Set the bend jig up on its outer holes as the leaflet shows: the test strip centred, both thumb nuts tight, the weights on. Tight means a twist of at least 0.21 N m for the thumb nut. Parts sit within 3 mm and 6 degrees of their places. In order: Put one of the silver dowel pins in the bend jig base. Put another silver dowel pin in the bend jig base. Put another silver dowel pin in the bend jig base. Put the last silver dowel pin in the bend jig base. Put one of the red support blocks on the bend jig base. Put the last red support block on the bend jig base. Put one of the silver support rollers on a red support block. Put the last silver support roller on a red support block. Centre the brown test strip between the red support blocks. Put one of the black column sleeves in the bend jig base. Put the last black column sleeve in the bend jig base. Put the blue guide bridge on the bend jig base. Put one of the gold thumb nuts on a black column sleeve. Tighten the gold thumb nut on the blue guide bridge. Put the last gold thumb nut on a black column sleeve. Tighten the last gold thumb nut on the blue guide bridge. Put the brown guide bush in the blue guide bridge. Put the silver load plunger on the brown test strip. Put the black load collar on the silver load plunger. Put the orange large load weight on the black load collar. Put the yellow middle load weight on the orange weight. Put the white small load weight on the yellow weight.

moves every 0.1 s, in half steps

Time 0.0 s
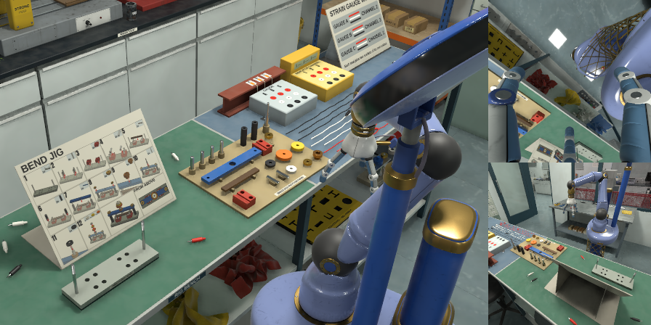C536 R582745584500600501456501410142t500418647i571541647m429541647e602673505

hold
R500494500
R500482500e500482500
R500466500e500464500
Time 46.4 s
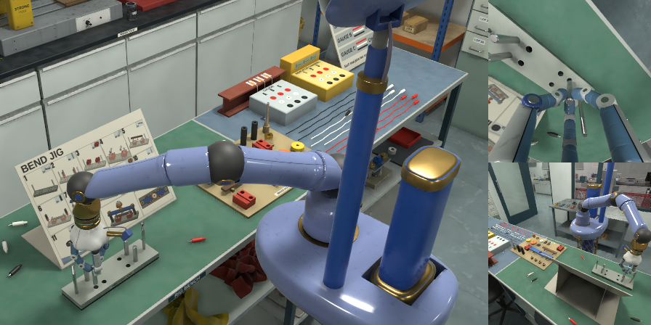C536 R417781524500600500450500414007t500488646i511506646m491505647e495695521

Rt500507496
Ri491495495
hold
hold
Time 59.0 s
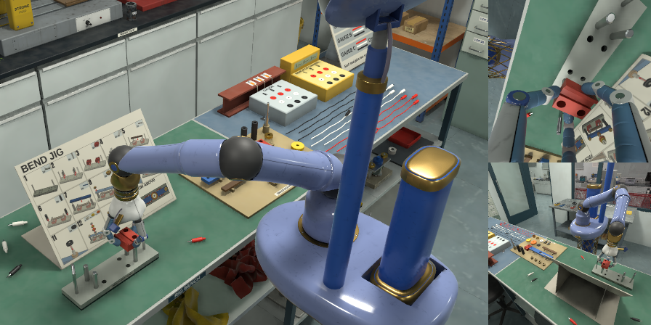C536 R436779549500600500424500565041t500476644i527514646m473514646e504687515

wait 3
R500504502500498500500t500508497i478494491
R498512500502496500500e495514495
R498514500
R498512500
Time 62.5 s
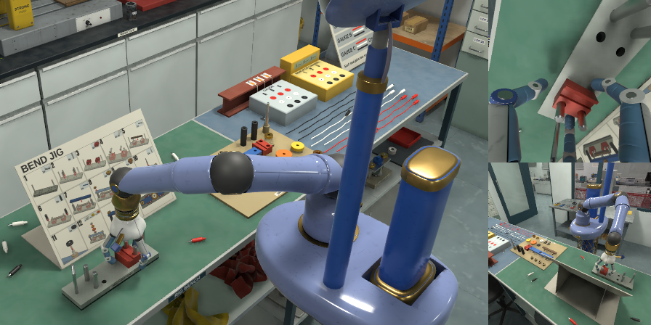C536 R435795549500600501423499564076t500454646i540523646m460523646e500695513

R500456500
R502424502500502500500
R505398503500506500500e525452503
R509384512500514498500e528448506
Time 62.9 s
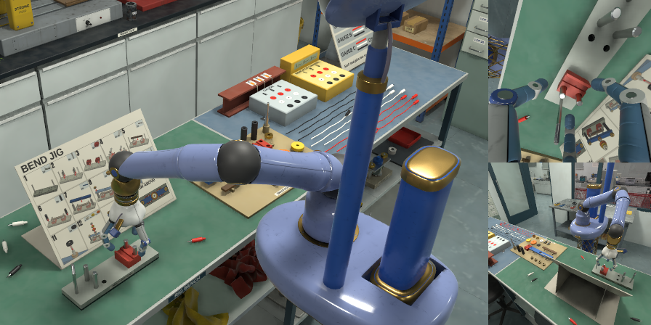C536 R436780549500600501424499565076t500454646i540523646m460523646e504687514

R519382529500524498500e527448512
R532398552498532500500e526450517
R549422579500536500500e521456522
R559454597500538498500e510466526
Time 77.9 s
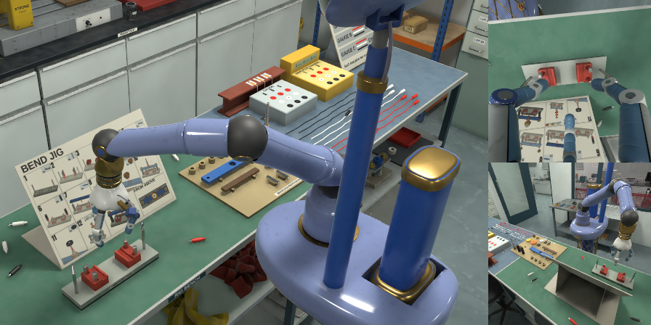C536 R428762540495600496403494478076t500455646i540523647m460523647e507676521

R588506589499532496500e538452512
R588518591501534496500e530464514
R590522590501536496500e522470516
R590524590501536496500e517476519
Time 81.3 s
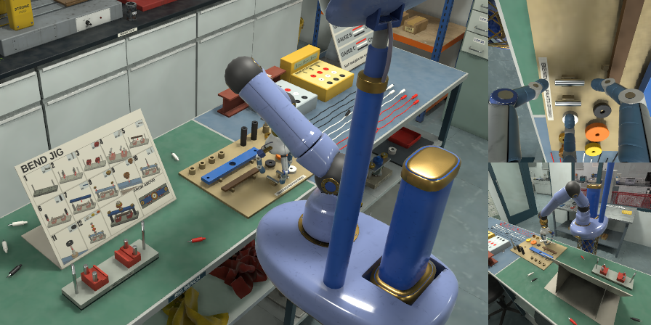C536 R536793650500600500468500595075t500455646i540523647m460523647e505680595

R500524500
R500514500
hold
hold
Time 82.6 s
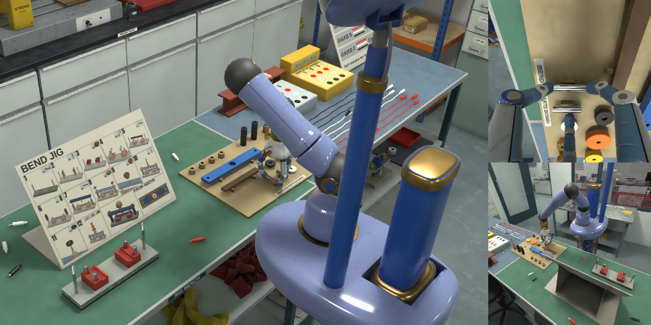C536 R536797650500600500468500595061t500465647i530519647m461522647e505681596

Rt500509498i492491497
Rt500509498i492490497
hold
hold
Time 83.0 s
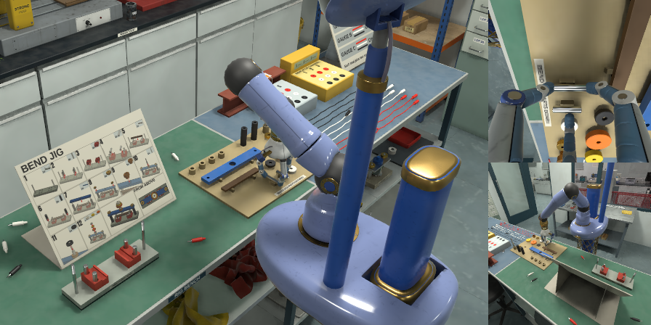C536 R536797650500600500468500595061t500466647i530519647m461522647e505681596

R500472498
R492444492
R468434468e495460433
R445440445e490460408
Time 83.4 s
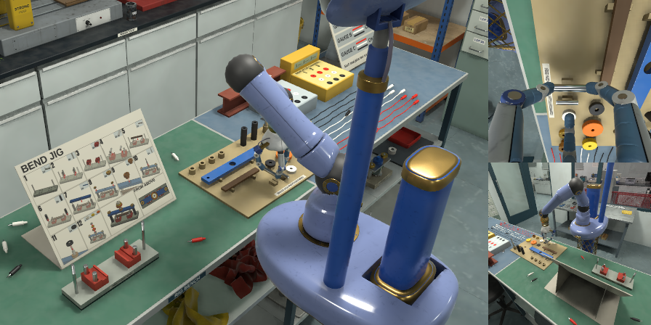C536 R532786646500600500468500595061t500466647i530519647m461522647e505675589

R424456425e488466394
R415474415e488474392
R410482411e492482393
R410484411e499486396
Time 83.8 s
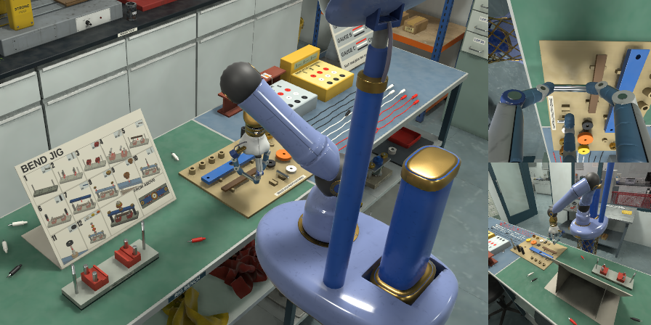C536 R513780628501600501468500595061t500466647i530519647m461522647e503669565

R410482411498500502500e506492398
R411482413e511494403
R411482413e514500409
R410482411e518504416
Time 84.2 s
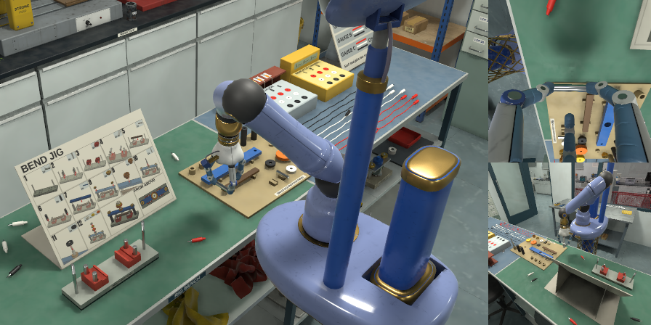C536 R494776609501600501468500595061t500466647i530519647m461522647e505668544

R410482411e519506422
R410482411498498502500e517510431
R411482413e515514437
R411482413e512518444
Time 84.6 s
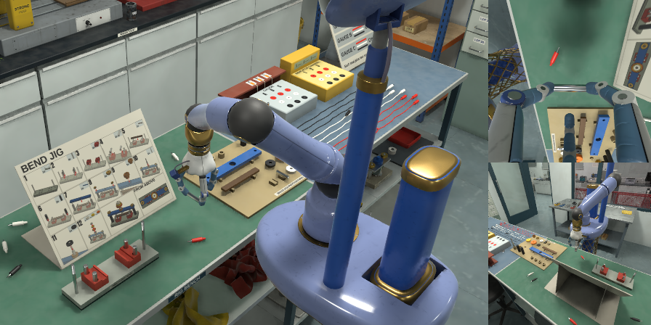C536 R477773592501600501467500594061t500466647i530519647m461522647e509671527

R410482411e509520451
R408482412e507522459
R409482414e503524467
R409482414e496526472
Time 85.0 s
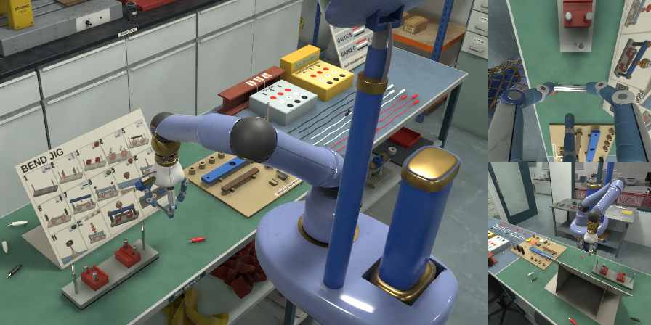C536 R456769570501600501467500594061t500466647i530519647m461522647e510676517

R408482412e490530476
R408482412498498502500e486532483
R409486414e481536490
R411492413e473540498
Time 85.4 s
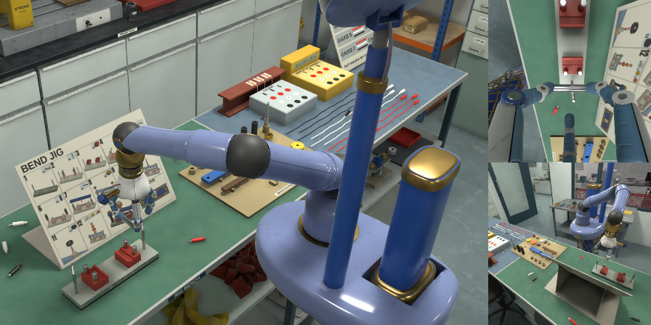C536 R437765551501600501467499594061t500466647i530519647m461522647e507683513

R414514417e466550502
R419542424e460562505
R436572445
R459590464
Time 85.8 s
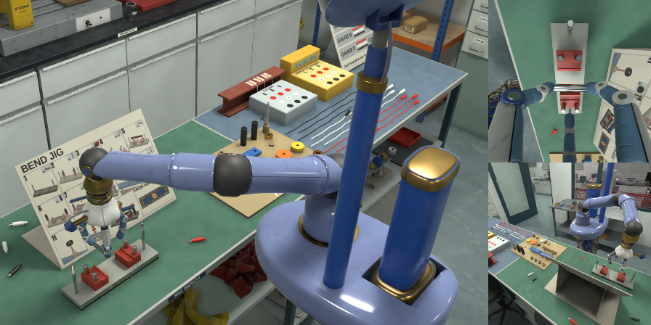C536 R423774537501600501467500594061t500466647i530519647m461522647e499696513

R480582484
R491562498
R497532503
hold
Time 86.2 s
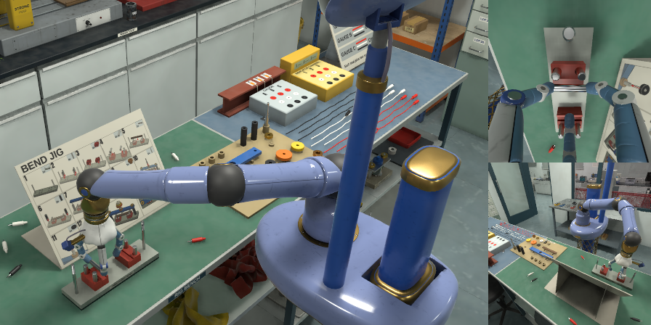C536 R420787535501600500467500594061t500466647i530519647m461522647e496703514

R500500502
hold
hold
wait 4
R502504500
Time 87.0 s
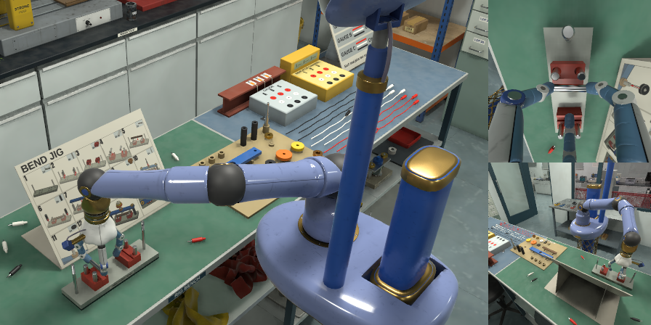C536 R420787535500600500467500594061t500466647i530519647m461522647e496703514

R504508501500502502500
R504508501
R502508500500502500500
R500510500
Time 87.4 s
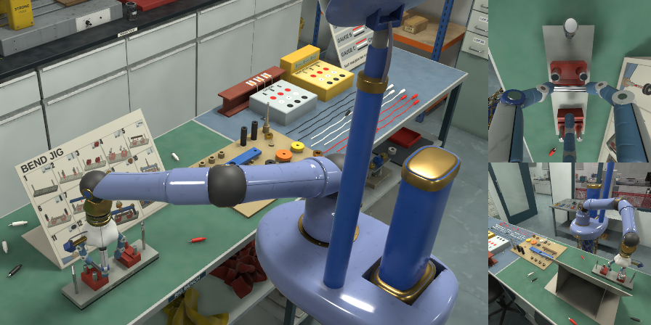C536 R421789535500600500468500595061t500466647i530519647m461522647e497704513

R500512500e499514496
R500510500
R500510500
hold
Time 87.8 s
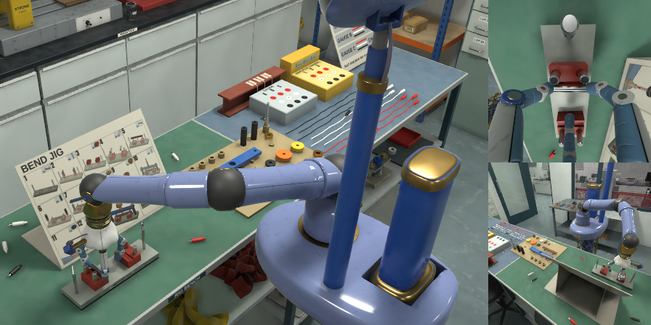C536 R421791535500600500468500595060t500466647i530519647m461522647e496706513

Rt500501500i499497500
Ri499496499
Ri499494499
Rt500503499i498492498
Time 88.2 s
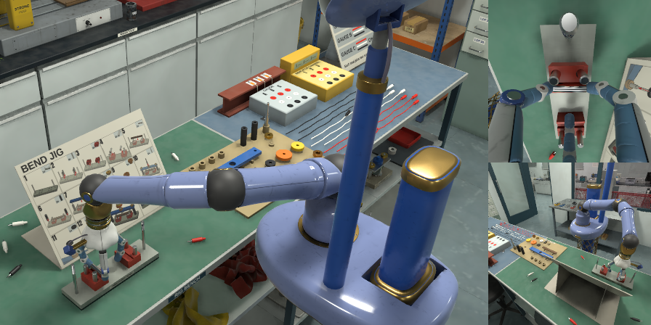C536 R421791535500600500468500595062t500465647i531519647m461522647e496706513

Rt500504499i496490498
Rt500506498i494490497
hold
hold
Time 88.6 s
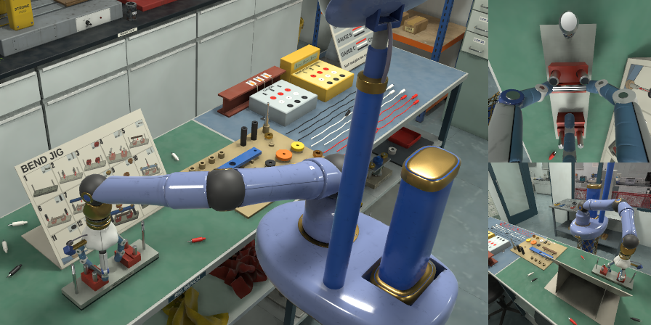C536 R421791535500600500468500595062t500464647i532516647m461522647e496706513

Rt500501500i499500500
Rt500500501i500500501
Rt500499500i501500500m499501500
R502496500t500498500i502500500m498501500
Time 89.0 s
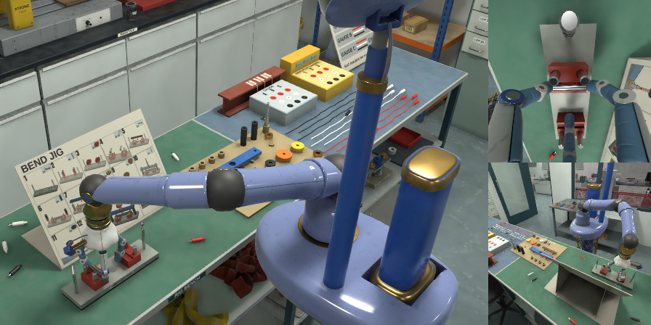C536 R421792535500600500468500595064t500463647i533518647m461522647e496706513

R502472500t500498500m497502500
R502442502500498500500t500497500i503501500m497502500
R510412510500494500500t500493500i506504500m496502500
R519394520500490500500i505504500m498501500e523440501
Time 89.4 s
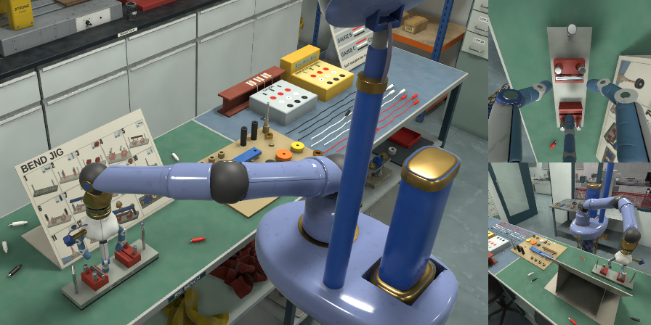C536 R422780536500600500466500594071t500459647i536519647m458524647e499699513

R539394538502486500500m501500500
R558410557502484498500m503499500
R577442577500482498500m504498500
R587474587500480498500e537440508
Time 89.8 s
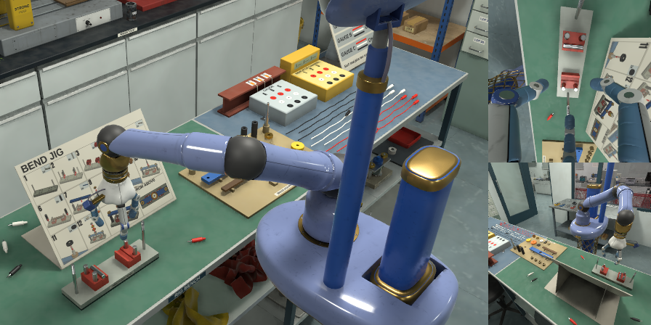C536 R433762547499600500455500589076t500455647i539522647m459524647e507683514

R592500592502480498500e529454510
R592516590502478498500e522460518
R592524592502476498500i500501500
R592526592503476495500
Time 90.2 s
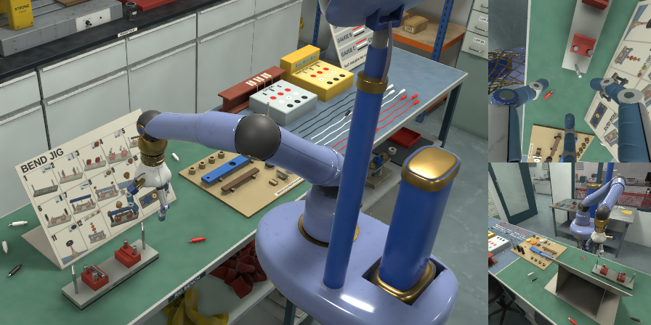C536 R452764566498600499441500581075t500455647i539522647m461523647e512673518

R592526592503476495500e505470540
R592526592502476498500e502472545
R592524592502474498500e499472551
R592524590502474498500e497474560
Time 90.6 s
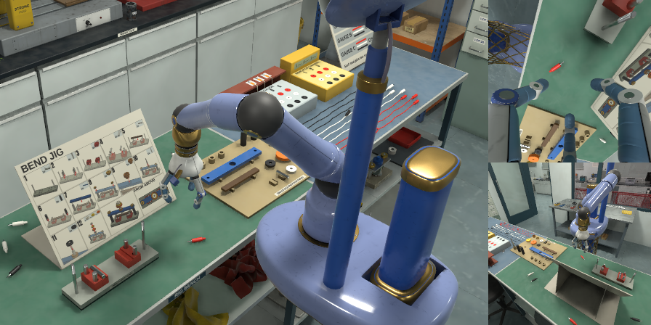C536 R469769583499600499429500570075t500455647i539522647m461523647e513666528

R592526590502474498500e495478567
R592526590502474498500e492482574
R592524592502476498500e491486580
R592524592502476498500e490490584
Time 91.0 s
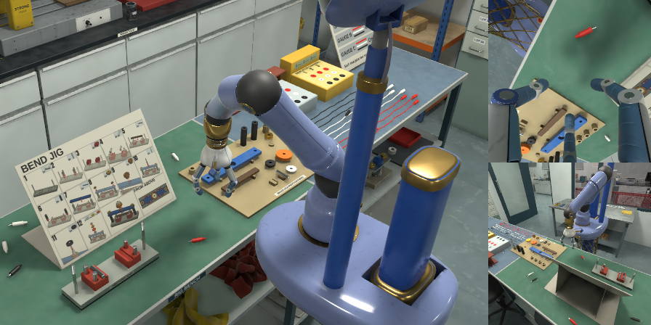C536 R491775605500600499415500553075t500455647i539522647m461523647e512661545

R592526590502476500500e493496590
R592526590502476500500e494502594
R592524590502478498500
R592524590502480498500
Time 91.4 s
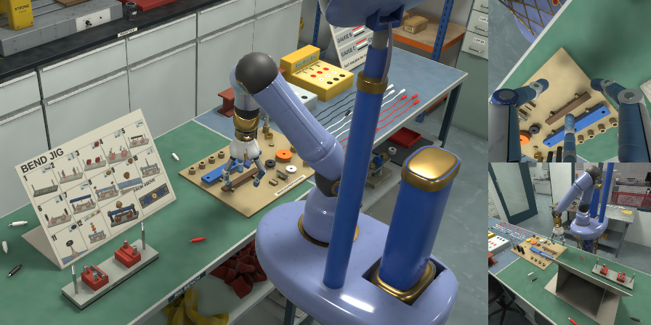C536 R510780624499600499407499538075t500455647i539522647m461523647e511661565

R592524590502482498500e504518602
R590524589502482498500e507524597
R585522585502484498500e515526593
R579522579502488500500e519528586
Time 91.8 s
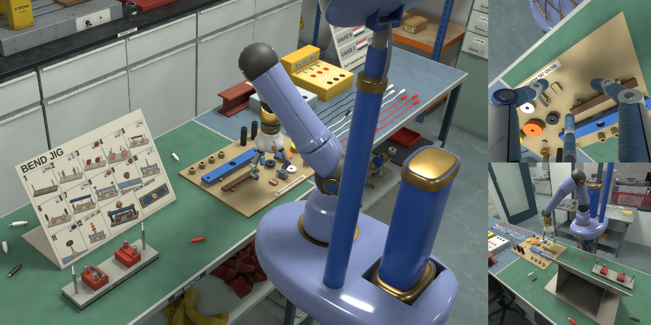C536 R529786643500600499403500525075t500455647i539522647m461523647e514666587

R557528555502492500500
R531532530
R513520513502498500500
hold
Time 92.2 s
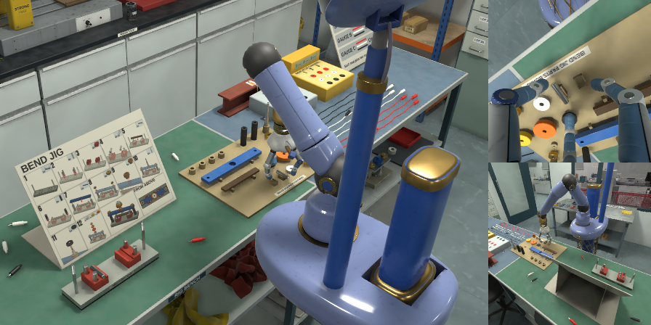C536 R538791652500600500402500521075t500455647i539522647m461523647e516671598

hold
R498500498
hold
hold
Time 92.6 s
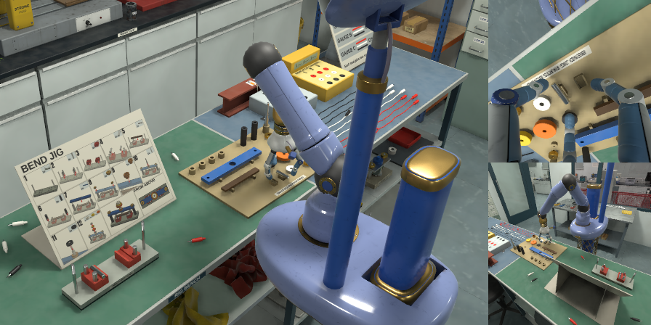C536 R538791652500600500402500521075t500455647i539522647m461523647e516671598

hold
R500512500
R500526498
R500528500
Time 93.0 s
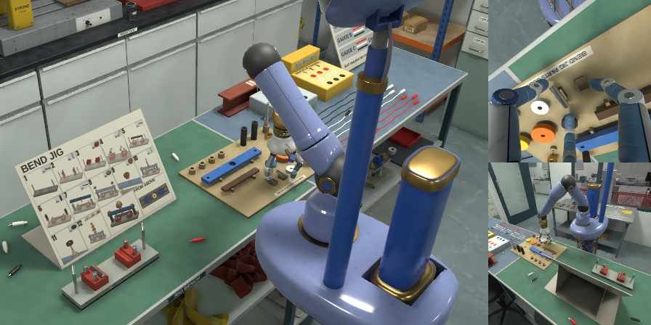C536 R538794651500600500402500521075t500455647i539522647m461523647e516672600

R502522500
R502512500
hold
hold
hold
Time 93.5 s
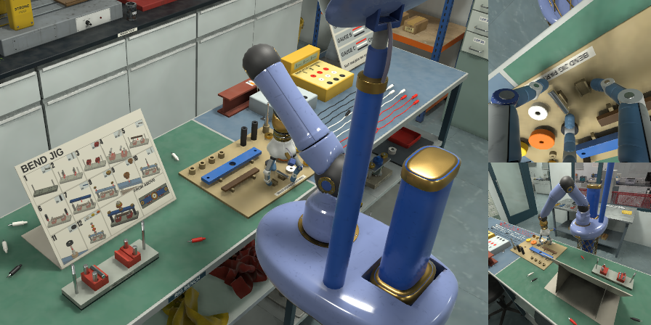C536 R538797651500600500402500521075t500455647i539522647m461523647e516674601

Rt500511500m509495500
hold
Rm509495500
Ri500500499
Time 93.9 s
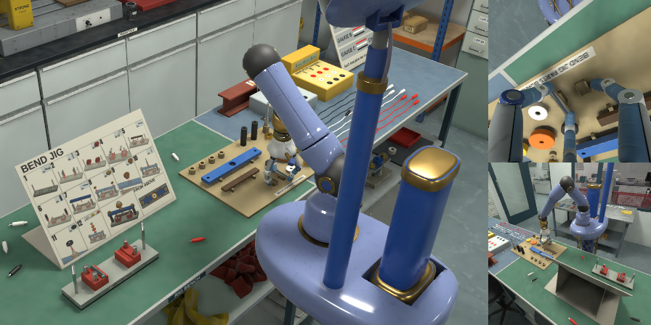C536 R538797651500600500402500521063t500464647i539522647m468519647e516674601

Rt500503500m505496499
Rt500505499m507494498
Rt500506498m507493497
Rt500507497m508491497
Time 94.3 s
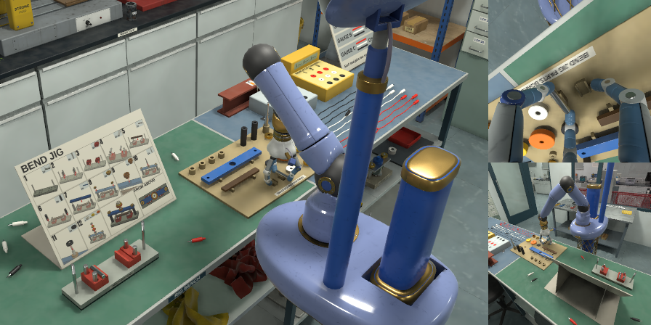C536 R538797651500600500402500521061t500465647i539522646m470519647e516674601

Rt500508497m508490497
Rt500509497m508489497
R500500500500500498500
hold
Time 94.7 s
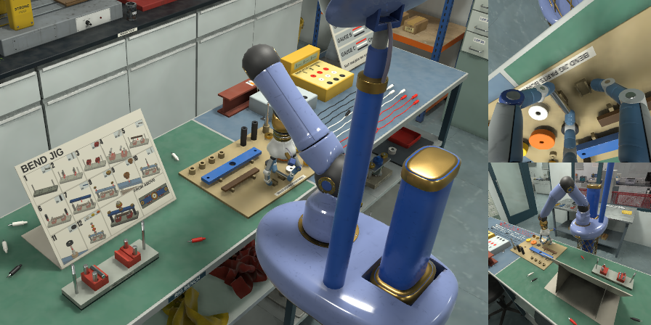C536 R538797651500600500402500521061t500465646i539522646m470518647e516674601

hold
R495472495
R485448487e497470458
R458450460e489464435
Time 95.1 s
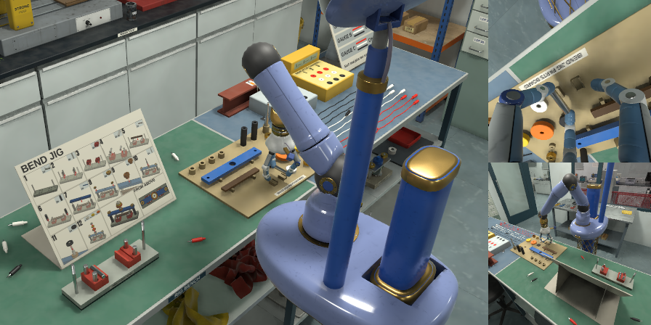C536 R536790649500600500402500521061t500466646i539522646m470518647e515670597

R432464433e484466418
R416472418500500500500e483468407
R413476415e485474407
R413478415e491478406
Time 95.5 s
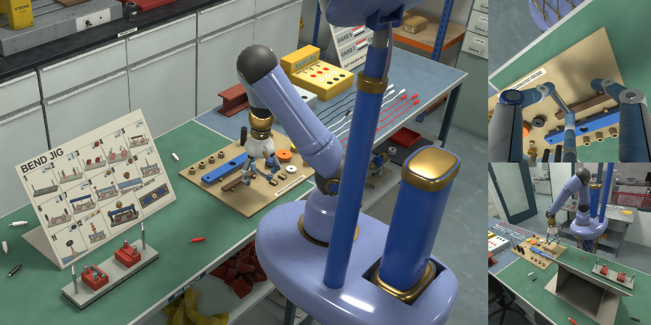C536 R520785634501600501402500521061t500466646i539522646m470518647e512663577

R411478415498500502500e496482409
R409476414e500486410
R411478413498498500500e503490415
R411478413e508494418
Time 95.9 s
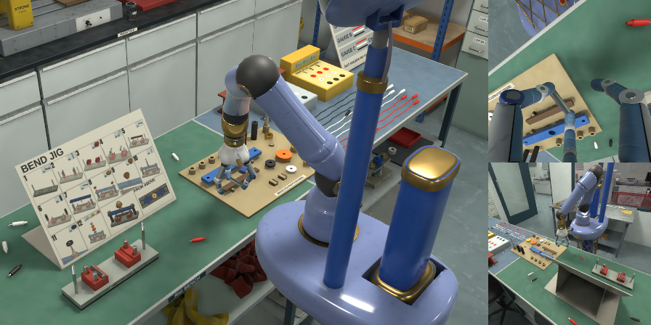C536 R501780615501600501402500520061t500466646i539522646m470518647e512660558

R411476415e510498424
R411476415e508502428
R411478413498498502500e507506433
R411478413e505510439
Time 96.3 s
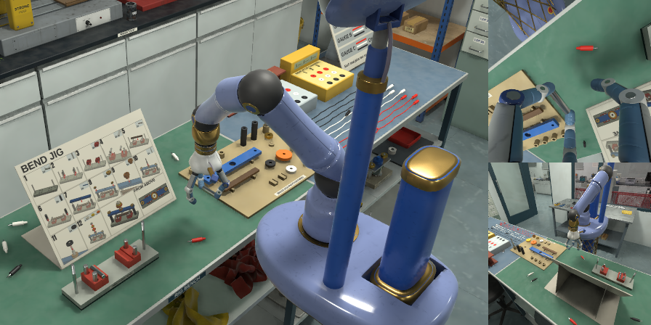C536 R482775597501600501402501519061t500466646i539522646m470518647e513661541

R411476415e502514446
R411476415e499518451
R409476416e496522456
R409476416e493526461
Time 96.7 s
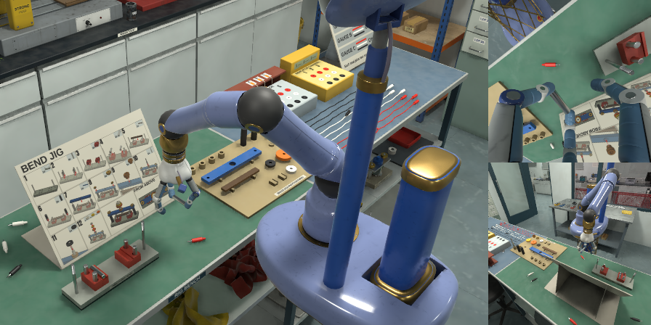C536 R462770578501600501402501519061t500466646i539522646m470518647e513665530

R411478415498498502500e488530464
R411480413
R409486414
R412508419
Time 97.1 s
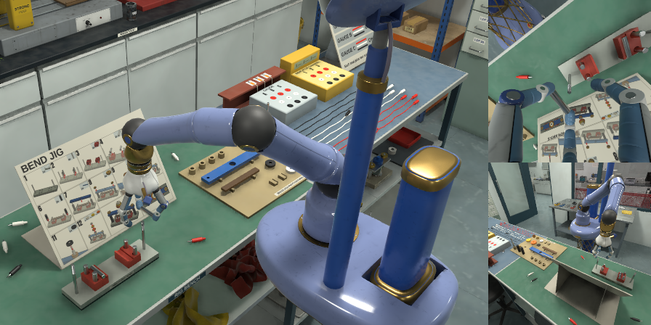C536 R441766557501600501402501519061t500466646i539522646m470518647e510672522

R420536426e459562481
R438568444498498502500e459568483
R461588464e464564488
R480580486e474548494
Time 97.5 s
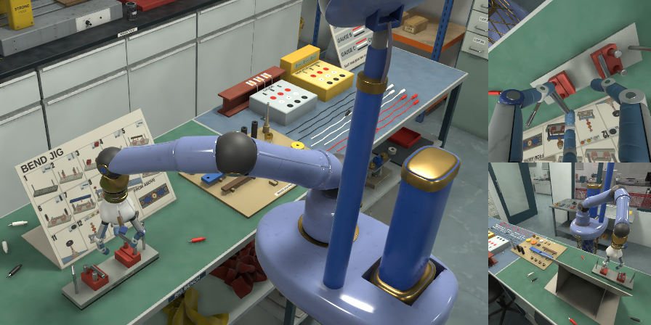C536 R430779546501600500402501518061t500466646i539522646m470518647e501687519

R491560498e484530500
R498534502e492512502
Re498502500
hold
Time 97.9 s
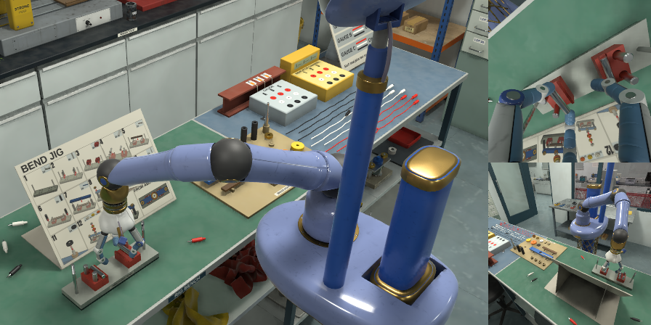C536 R429787545500600500402500518061t500466646i539522646m470518647e499691518

hold
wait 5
R500502498
R499506496
R499508496
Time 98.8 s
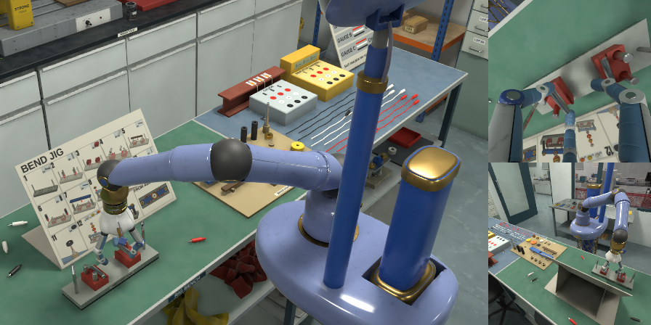C536 R429787545500600500402500518061t500466646i539522646m470518647e499691518

R502510498
R502510500
R500512500
R500512500
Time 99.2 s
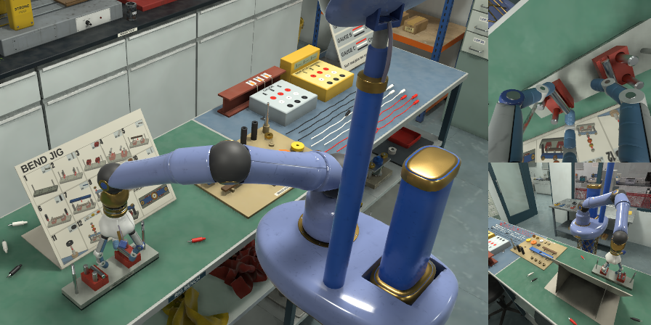C536 R429790545500600500402500518061t500466646i539522646m470518647e498692518

R500510500
hold
Rt500501501m502498500
Rm502497500
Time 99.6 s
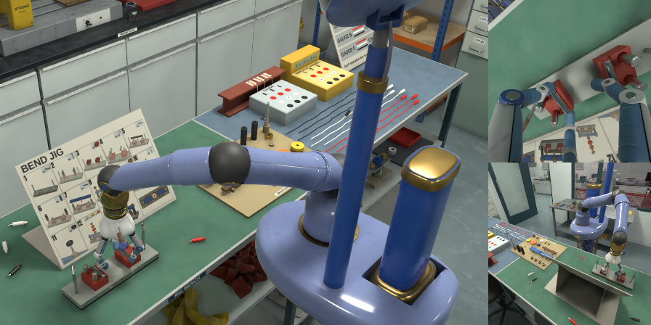C536 R429791545500600500402500518061t500465646i539522646m470518647e498693518

Rt500503502m503496500
Rt500506500m503494500
R500504500t500509499m504493500
Rt500510496m505492499
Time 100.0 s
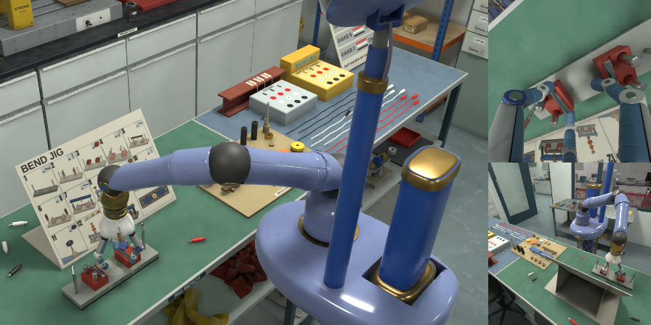C536 R429791545500600500402500518062t500464648i539522646m470518647e498693518

Rm506491499
Rt500508496m506491498
Rt500508495m506490498
Rt500507497m506493499
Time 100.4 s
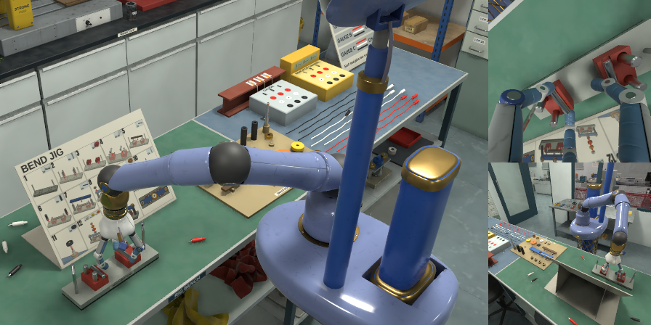C536 R429791545500600500402500518061t500465646i539522646m470518647e498693518

Rt500503500m502497500
Rt500500501m499500500
Rt500499501i501501500m498501500
Rt500499500i502501500
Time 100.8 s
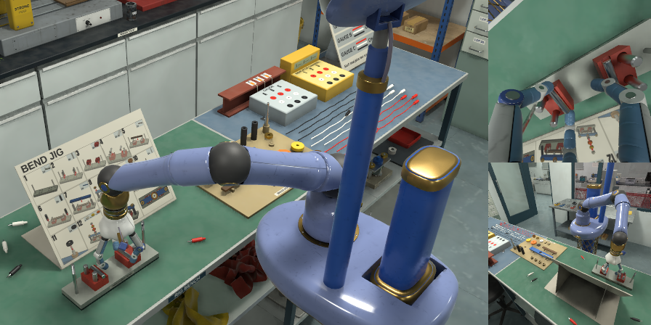C536 R429791545500600500402500518063t500463647i539522646m469518646e498693518

Rt500498500i503502500m497502501
Rt500494500i506503500m492504501
Rt500492500i504502501m490505501
Rt500494499i501501500m490506500
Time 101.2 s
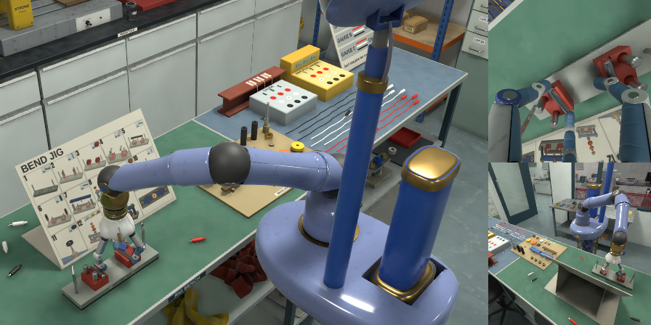C536 R429791545500600500402500518074t500457647i544525646m464521647e498693518

Rt500498500i498499500m496502500
Ri497499500m501500500
Rt500501500i497498500m502499500
R500494500i497498500
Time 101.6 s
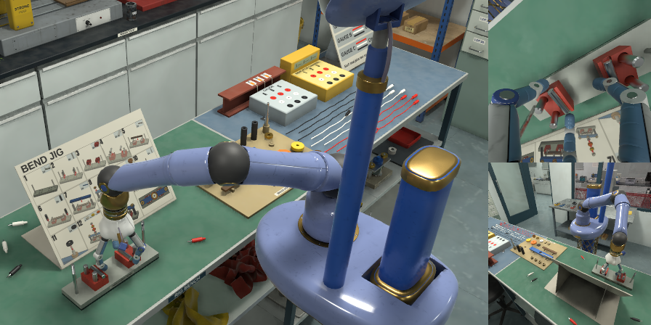C536 R429792545500600500402500518075t500456647i541524647m461523647e498693518

R502472500i496498500m501499500
R502446502
R508418508500502500500i498499500
R514400517500506498500e528450506
